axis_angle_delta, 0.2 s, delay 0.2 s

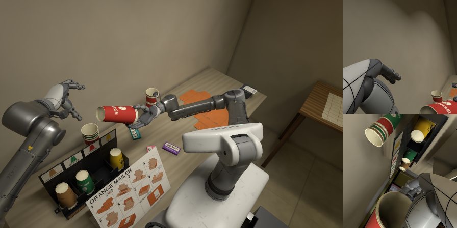R 580 -148 451, 18 85 50, 5 50 -86, 81, tips 11 5 134, 25 104 136, 7 100 135, -11 96 132. L 615 63 628, 8 -62 -78, -72 50 -47, 104, tips 9 10 133, 26 -111 135, 7 -113 135, -11 -43 71. Base. Camera 22 317 1164, 42 -60 -69, -74 -66 12

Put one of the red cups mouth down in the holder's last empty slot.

right position: 2.4 5.7 1.1; rotation: 0.99 -0.12 -0.11 15.0; gripper: 6.6; thumb: -0.3 0.6 0.0; index: -0.1 -0.3 0.0; middle: 0.0 -0.2 0.0; ring: 0.0 0.0 0.0
left position: 0.0 0.1 0.0; thumb: 0.0 0.0 0.0; index: 0.0 -0.2 0.0; middle: 0.0 0.1 0.0; ring: 0.0 0.0 -0.1
base: 0.0 0.0 0.0
